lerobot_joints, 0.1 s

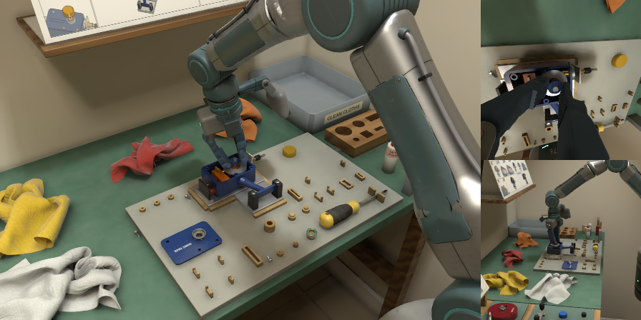R joints 5 39 89 -14 57 -150, 614 -98 87, -9 -20 -98, -44 -87 22, 22. Torso joints 113. Base. Camera 13 436 695, 59 -53 -60, -66 -75 0
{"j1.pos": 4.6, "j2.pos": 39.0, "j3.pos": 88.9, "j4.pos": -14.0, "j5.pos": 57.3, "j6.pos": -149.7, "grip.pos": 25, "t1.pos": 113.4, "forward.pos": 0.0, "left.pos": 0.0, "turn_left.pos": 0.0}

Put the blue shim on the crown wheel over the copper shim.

{"j1.pos": 4.6, "j2.pos": 39.2, "j3.pos": 89.0, "j4.pos": -14.0, "j5.pos": 57.1, "j6.pos": -149.6, "grip.pos": 23, "t1.pos": 113.4, "forward.pos": 0.0, "left.pos": 0.0, "turn_left.pos": 0.0}
